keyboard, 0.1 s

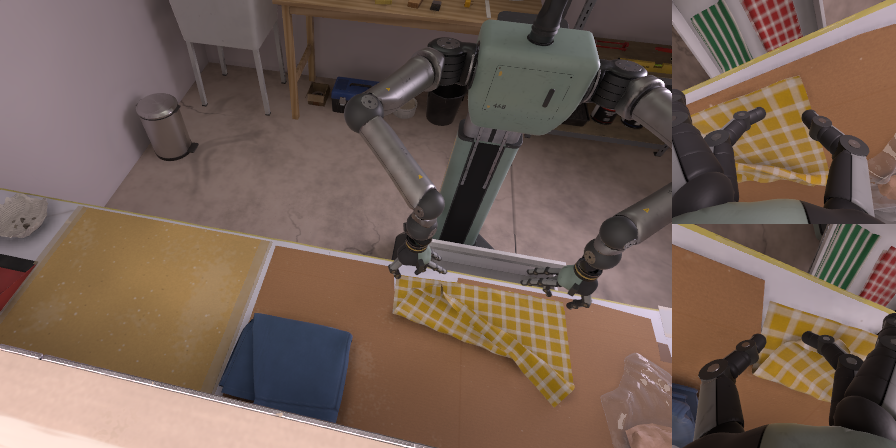R 219 1069 638, 0 100 0, 98 0 21, 41, tips 0 -30 145, 23 103 129, 0 29 146, -23 102 130. L 640 1065 552, 0 100 1, 79 0 -61, 42, tips 0 31 145, 23 -102 129, 0 -29 147, -23 -102 129. Base. Camera 1979, 0 79 61, 100 -1 0

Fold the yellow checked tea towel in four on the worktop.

R> d1 f3 L> a1 f2
